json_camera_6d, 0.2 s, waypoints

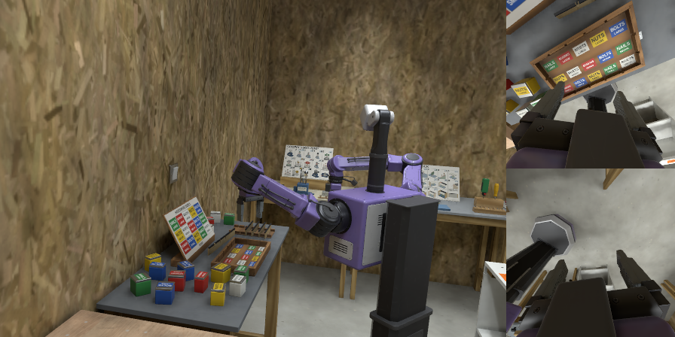R 385 187 2051, -5 99 16, 13 -15 98, 94. L -14 204 1817, -5 99 16, 76 -6 64, 94. Base. Camera 682, 5 -99 -16
{"right": {"position": [0.385, 0.187, 2.051], "rotation": [-0.991, -0.071, 0.117, 0.126, -0.151, 0.980], "gripper": 0.094}, "left": {"position": [-0.014, 0.204, 1.817], "rotation": [-0.643, -0.155, 0.750, 0.764, -0.064, 0.642], "gripper": 0.094}, "base": [0.000, 0.000, 0.000]}

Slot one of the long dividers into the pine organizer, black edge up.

{"right": {"position": [0.384, 0.188, 2.052], "rotation": [-0.991, -0.069, 0.117, 0.126, -0.150, 0.981], "gripper": 0.094}, "left": {"position": [-0.015, 0.205, 1.818], "rotation": [-0.643, -0.153, 0.751, 0.765, -0.064, 0.641], "gripper": 0.094}, "base": [0.055, 0.000, 0.000]}
